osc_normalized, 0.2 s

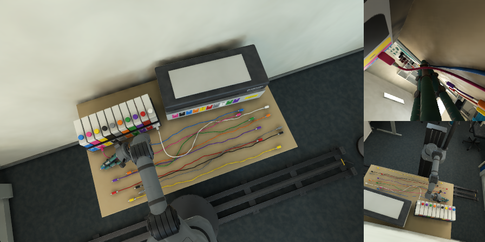R 548 352 20, -13 89 -43, 6 -43 -90, 15. Base. Camera 316 -45 1303, 26 -8 -96, -32 -95 -1

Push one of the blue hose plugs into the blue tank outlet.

[0.002, -0.014, 0.185, -0.010, 0.004, -0.014, 0.99, 0.000, 0.000, 0.000]
